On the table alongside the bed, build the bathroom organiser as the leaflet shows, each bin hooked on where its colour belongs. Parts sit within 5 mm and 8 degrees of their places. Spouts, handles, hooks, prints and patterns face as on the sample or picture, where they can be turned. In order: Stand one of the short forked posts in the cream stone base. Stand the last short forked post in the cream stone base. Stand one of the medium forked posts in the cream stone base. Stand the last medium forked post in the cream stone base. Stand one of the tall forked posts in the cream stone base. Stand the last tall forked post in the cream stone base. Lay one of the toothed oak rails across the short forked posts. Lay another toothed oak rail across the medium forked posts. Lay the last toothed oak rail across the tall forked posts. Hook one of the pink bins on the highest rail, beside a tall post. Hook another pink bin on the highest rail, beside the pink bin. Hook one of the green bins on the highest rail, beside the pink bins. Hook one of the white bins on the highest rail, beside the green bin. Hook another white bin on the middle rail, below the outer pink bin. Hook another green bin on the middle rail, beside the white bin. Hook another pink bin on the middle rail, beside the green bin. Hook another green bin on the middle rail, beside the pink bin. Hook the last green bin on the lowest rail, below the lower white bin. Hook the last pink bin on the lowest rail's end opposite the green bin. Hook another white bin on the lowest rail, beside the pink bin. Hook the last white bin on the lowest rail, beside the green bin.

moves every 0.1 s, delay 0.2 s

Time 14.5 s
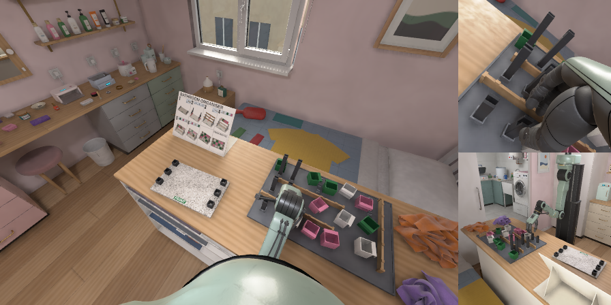C547 R562682345499600499552501585030t520531649i530580650m508581650r487548580e514666252

R500511499m500495500
R500506500t500504500i500496500m500495500
Rt500504500i500496500m500495500
Rt500504500i500496500m500495500
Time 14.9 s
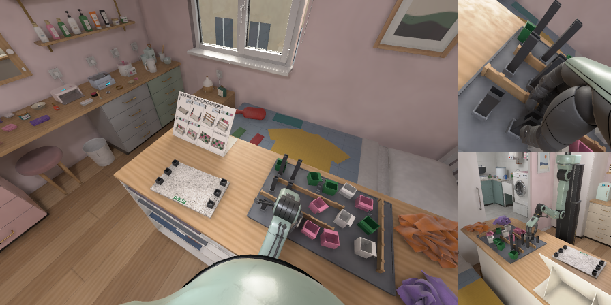C547 R562688345499600499553501585023t520535649i531577650m508576650r487548580e512667249

Rt500499500i500496500m500499500
Ri500495500m500500499
Rt500505499i500499500m500497499r500500499
Rt501511497i500499499m500495498r500500497
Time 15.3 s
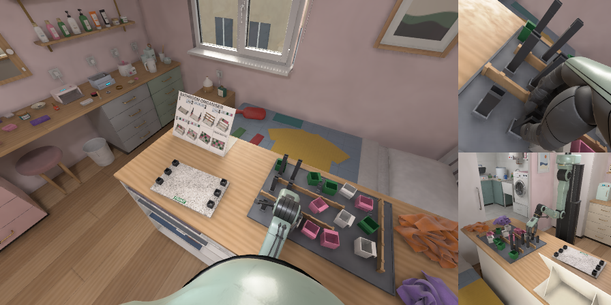C547 R562689345500600500553501585018t520537649i531573650m508573651r487548580e512667249

Rt501514497i499498499m500494498r500500496
R500498499r500500496
R500490500t500511497i499495498m499493497r500500496
R499481498t500510497r500500497
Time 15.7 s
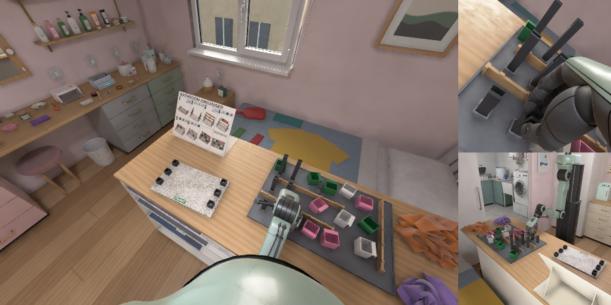C547 R562689345500600500553501585016t520538648i531573650m508573650r487548578e512667249

R493476489r500500497
R483475480m500494498r500501497
R469478482500499500500
R457482490500498500500t500513497m500493498r500501497
